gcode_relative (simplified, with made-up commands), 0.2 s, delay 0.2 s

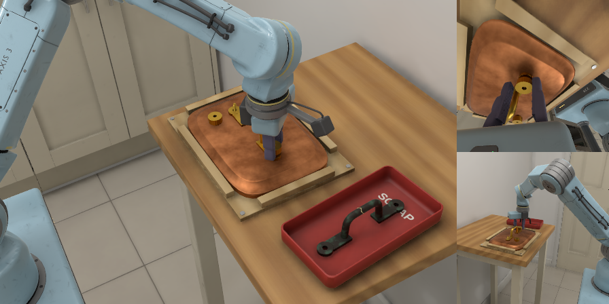R 543 -100 49, 0 -1 -100, -73 -68 1, 33. Camera 198 -744 709, 29 69 -67, 89 -45 -8

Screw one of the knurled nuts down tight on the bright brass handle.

G91 G1 X-1.4 Y-2.1 Z7.0 A0.0 B0.0 C0.0 S32.6
